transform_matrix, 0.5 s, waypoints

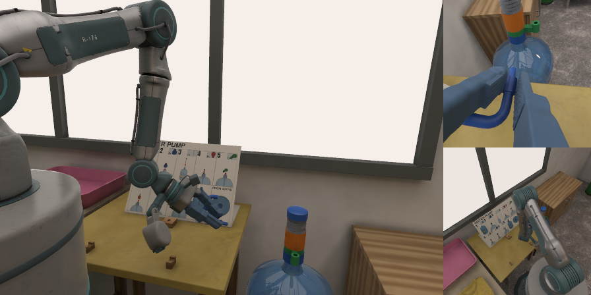R 468 -218 101, 37 -71 -60, -91 -15 -38, 15. Base. Camera -159 -501 465, 90 39 -21, 41 -91 3
matrix: -0.181 -0.911 0.369 0.468 -0.684 -0.153 -0.713 -0.218 0.706 -0.382 -0.596 0.101; gripper: 0.015
base: 0.000 0.000 0.000

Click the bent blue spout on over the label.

matrix: -0.691 -0.661 0.292 0.477 -0.619 0.332 -0.712 -0.260 0.374 -0.673 -0.639 0.110; gripper: 0.008
